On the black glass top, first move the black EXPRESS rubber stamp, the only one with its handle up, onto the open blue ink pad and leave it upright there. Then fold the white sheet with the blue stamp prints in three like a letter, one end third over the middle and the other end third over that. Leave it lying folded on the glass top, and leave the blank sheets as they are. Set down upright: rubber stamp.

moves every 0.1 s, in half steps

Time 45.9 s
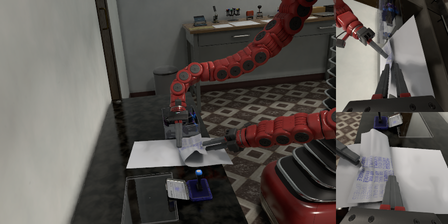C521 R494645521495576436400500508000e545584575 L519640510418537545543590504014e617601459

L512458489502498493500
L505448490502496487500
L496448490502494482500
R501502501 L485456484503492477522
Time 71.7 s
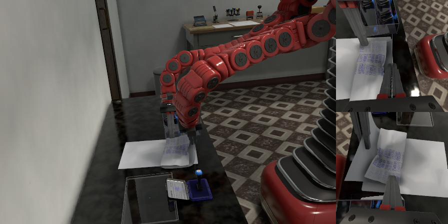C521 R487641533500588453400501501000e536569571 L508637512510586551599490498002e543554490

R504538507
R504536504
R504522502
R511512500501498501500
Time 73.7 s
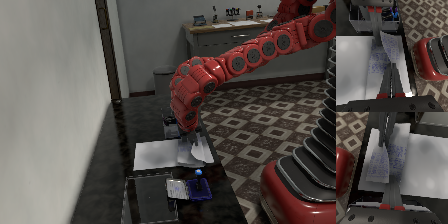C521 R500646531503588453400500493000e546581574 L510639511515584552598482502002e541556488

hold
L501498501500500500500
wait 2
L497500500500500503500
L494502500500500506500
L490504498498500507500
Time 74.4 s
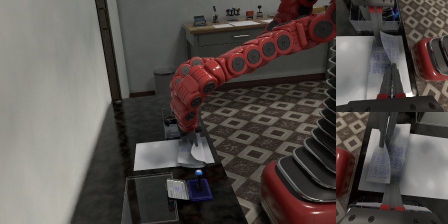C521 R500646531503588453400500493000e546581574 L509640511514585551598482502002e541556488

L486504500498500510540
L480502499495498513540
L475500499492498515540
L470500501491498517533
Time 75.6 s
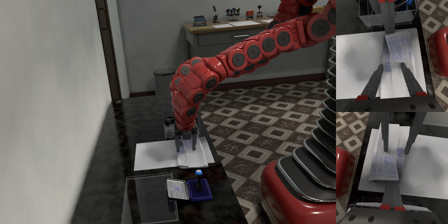C521 R500646531503588453400500493000e546581574 L500644511497592540600500506050e543555496

L496516501
L497514500e500522494
L500512500
hold
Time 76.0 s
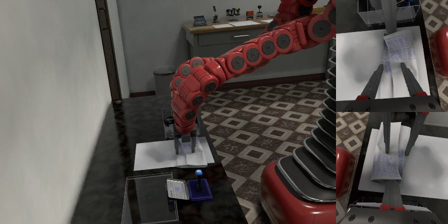C521 R500646531503588453400500493000e546581574 L499646511497592540600501506050e543558495

hold
hold
R500494508
R495486518
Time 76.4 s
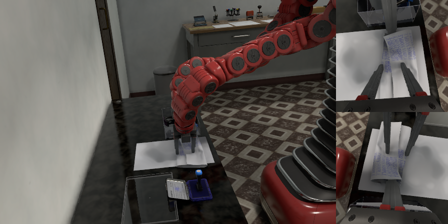C521 R500646532504588453400500492000e546581574 L499646511497592540600500506050e543558495

R486474526
R476466530
R464462531
R457462530499500499500
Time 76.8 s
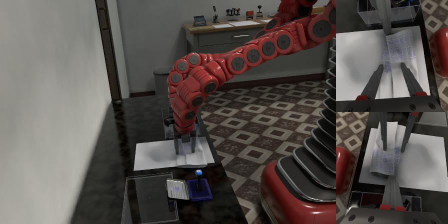C521 R496641537503588453400500493000e543577577 L499646511497592540600500506050e543558495

R470456518497506500500
R491450503494514500500
R520446484490522501500
R543452470486528500500
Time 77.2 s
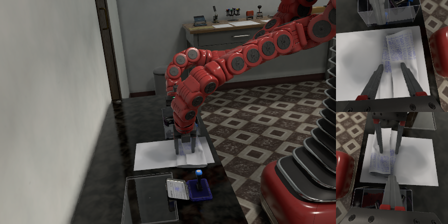C521 R494634537500587451400500500000e542575579 L499646511497592540600500506050e543558495

R565470458486526500500
R579492453486518500500
R585510453487512498500
R579516456489506500500
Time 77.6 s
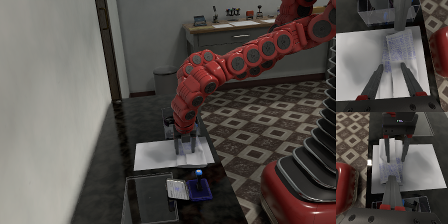C521 R506632530494583445401500511000e554584583 L499646511497592540600500506050e543558495

R558512468
hold
R514500492497500500500
hold
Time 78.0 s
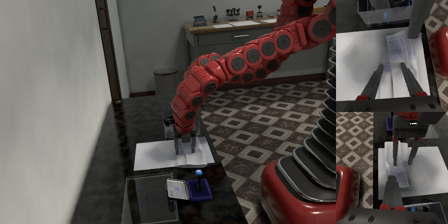C521 R511634527493582443401500512000e561589582 L499646511497592540600500506050e543558495

R503500500
hold
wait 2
R500508500
R500518500
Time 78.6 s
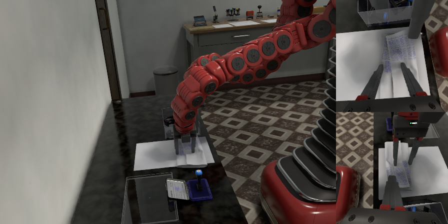C521 R511634527493582443401500512000e561589582 L499646511497592540600500506050e543558495

R500528500
R500534500
R501536499
R504536499
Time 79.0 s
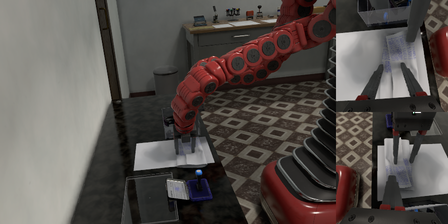C521 R511639527494582443401500512000e562591582 L499646511497592540600500506050e543558495

R506534500
R507530502
R506526500
R506522500
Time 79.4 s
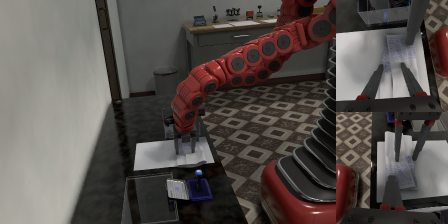C521 R512644527494582443401500511000e563593582 L499646511497592540600500506050e543558495

hold
hold
R503506500
hold
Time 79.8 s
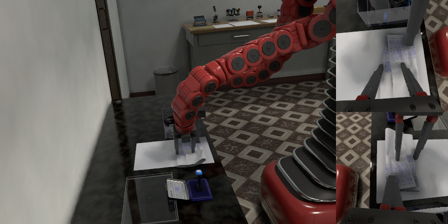C521 R512646527493582443401500512000e563594581 L499646511497592540600500506050e543558495

hold
L501490499
L503476497
L504462496
L506454495
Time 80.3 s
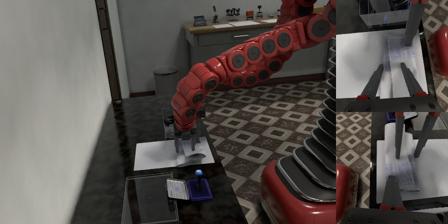C521 R512646527493582443401500512000e564594582 L500643511497592540600501506050e543556496

L505458487
L506466478
L508476462
L510480449
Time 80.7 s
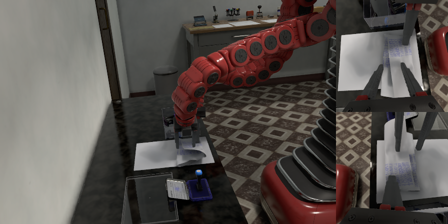C521 R512646527493582443401500512000e564594581 L500638507497592540600501506050e544552495

L510484447
L509488451
L505492465
hold
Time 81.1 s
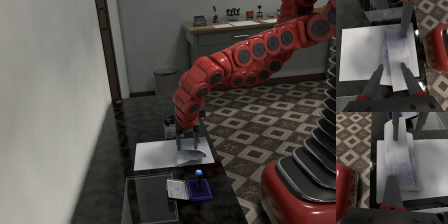C521 R512646527493582443401500512000e564594581 L501636500497592540600501506050e545552490

hold
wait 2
L503496500500500500486
L509492497
L517490492
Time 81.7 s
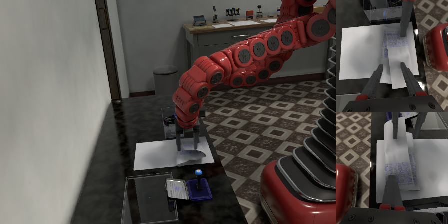C521 R512646527493582443401500512000e564594581 L502636499497592540600501506049e545551489

L524490485497500500500e501462504
Re499500499 L533496488493502498500e494442503
L540504493490504498500e489428500
L537508498487508498500e486438497
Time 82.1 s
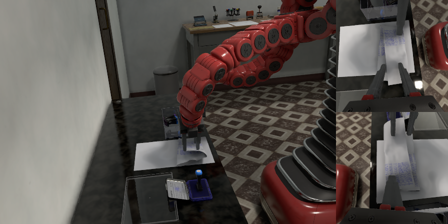C521 R512646527493582443401500512000e563594582 L506635497497593538600501506036e545544489

L524514502489508500500e486458494
L511520503e482482490
L499528501e478500485
L493532498
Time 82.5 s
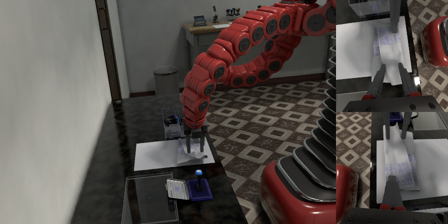C521 R512646527493582443401500512000e564594582 L508638497498594533600501502036e543539488

L492534497
L493532498
L493528501
L496524504
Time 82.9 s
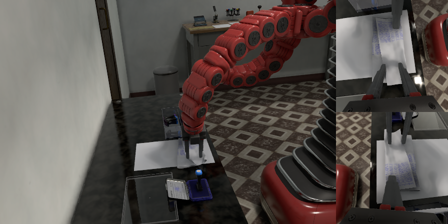C521 R512646527493582443401500512000e564594582 L507644497499594533600501502036e540543487

L499522501
L501516501
L501510501
L503506500
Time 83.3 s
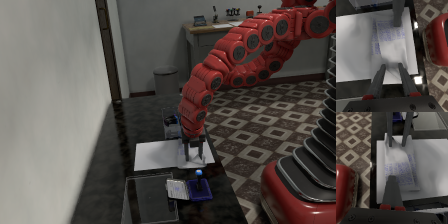C521 R512646527493582443401500512000e564594582 L506646497499594533600501502036e540546487

hold
hold
L504490499
L507474499
L511462498
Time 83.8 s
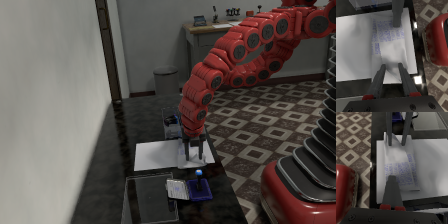C521 R512646527493582443401500512000e563594582 L507645497499594533600501503036e540545487

L514460498
L517468495
L519480496e506476486
L517492495
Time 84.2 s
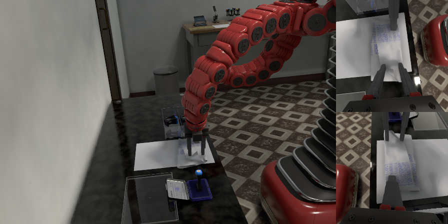C521 R512646527493582443401500512000e563594582 L510640496498594533600501502036e542539486

L511502498
L504510499
L500518497
L496520498
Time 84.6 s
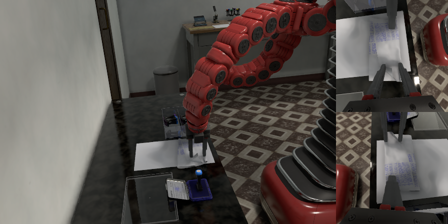C521 R512646527493582443401500512000e564594582 L510642496499594533600501502036e542539484

L492520500
L492520500
L494520500
L496518501
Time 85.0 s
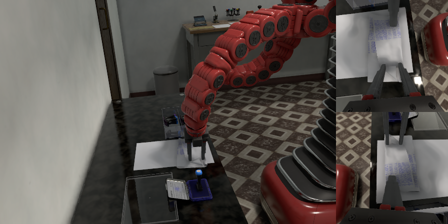C521 R512646527493582443401500512000e564594582 L509645496499594533600500502036e541543485

L494514500
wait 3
L499506499
hold
hold
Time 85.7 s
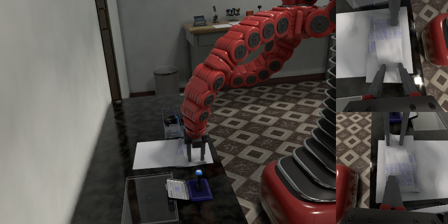C521 R512646527493582443401500512000e563594582 L509646496499594534600500502036e540544485

R503482500
R503460497
R502452490e490480501
R503458477e489482494
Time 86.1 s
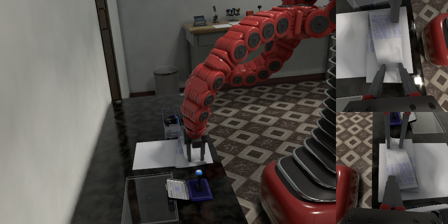C521 R512641526493582443401500512000e563593582 L508646496499594534600500502036e540544485

R506474451
R508486429
R509496428
R506504442
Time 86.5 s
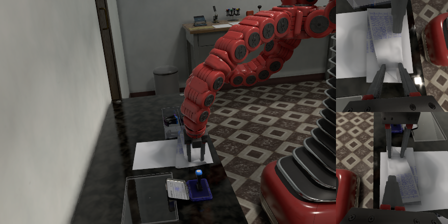C521 R513639517494582443401500511000e562591577 L508646496499594534600500502036e540544485

R504518466
R502532482
R502540490
R503538494
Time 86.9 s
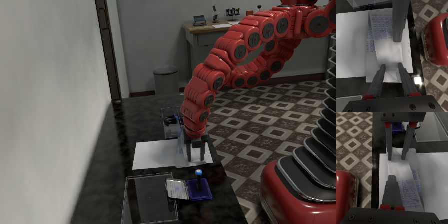C521 R513643513494582443401500511000e562593573 L508646496499594534600500502036e540544485

R503526497
R501514499 L500506500
hold
hold
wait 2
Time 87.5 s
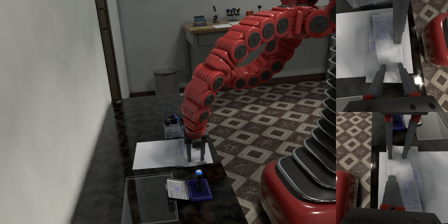C521 R513646513493582443401500512000e563594573 L508646496499594534600500502036e540544485

Le505520511
Le515530524
Re500500500 Le522542529
Re500502497 Le525548529
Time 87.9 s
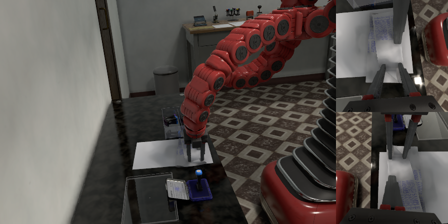C521 R513646513493582443401500512000e563593572 L508646496499594534600500502036e542547487

Le526550522
Le525550518
Le528552512
L501506499e535560511
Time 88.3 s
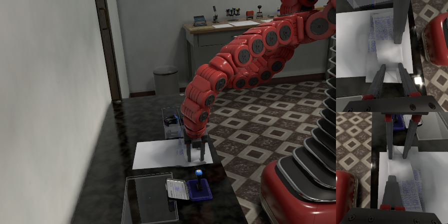C521 R513646513493582443401500512000e563594572 L508646496499594534600500503036e545551490

Le538566505
Le531554495
L500506500e527548488
Le526546481
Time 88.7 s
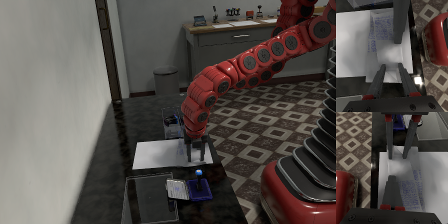C521 R514646513493582443401500512000e563594572 L508646496499594533600500502036e550560490

Le522544477
Le524544470
Le522542465
Le519540462
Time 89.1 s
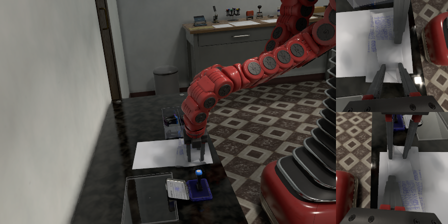C521 R513646513493582443401500512000e563594572 L508646496499594533600500502036e554566486

Le520538460
R501502501 L501504501e517536459
R503488503 L503490500e514526459
R503470503 L503474500e511514462
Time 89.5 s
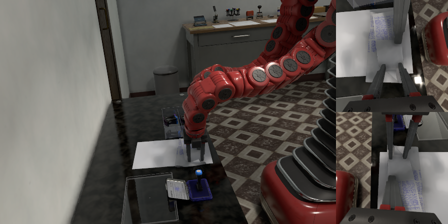C521 R514645513493582443401500512000e563594572 L508646496499594533600500502036e557571480

R503450506 L501452499e510502461
R503434509 L503436494e504488463
R497428520497500500500 L505424490e501476466
R484422529490502501500 L503420486e501472466
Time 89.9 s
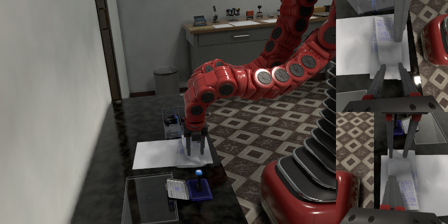C521 R514637514493582443401500512000e562591574 L508638495498594533600501502036e559570474

R470418547484504501500 L503418480e494468467
R463418560479504501500 L505418476e494466467
R459422564476504504500 L503432477
R459430558476504504500 L503448483
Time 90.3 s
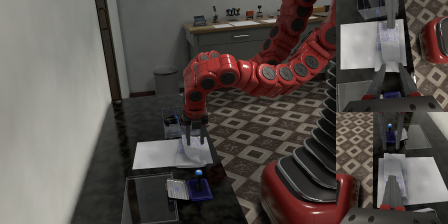C521 R509625522491576436401500514000e559587582 L509626492498594533600501503036e559565468

R470450542
L502484496
hold
hold
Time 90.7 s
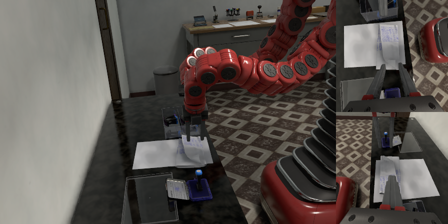C521 R505619527489571430401500515000e557585587 L509622491498594533600501502036e558563467

hold
hold
hold
R504514493500500500536 L504506504493494513500
R509530486 L510512507484488524500
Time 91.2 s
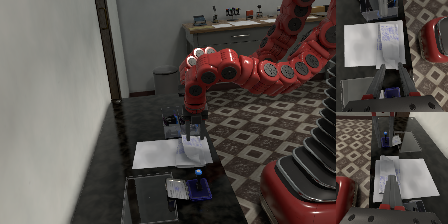C521 R505620527490571430401500515000e557586587 L509623491496595531600503504036e559563467

R511544479e509518489 L517520512476480536500e587540464
R512550478e517526486 L522522518473478542500e596544470
R512554475 L525526523473476544500e598550484
R512558475 L523530525473476547500e592556504
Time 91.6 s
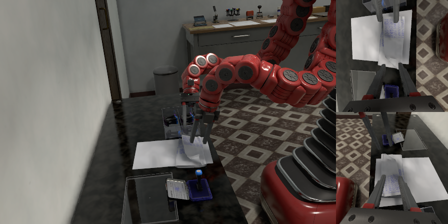C521 R507628523490571430401501515036e560589585 L511627492472595514595527513036e573569462

R509558478 L519530523475476546500e583562521
R506556483 L512528519478478543500e571564532
R506552489 L510526513479480536500e558562538
R504550493 L503524509481482532500e547560544
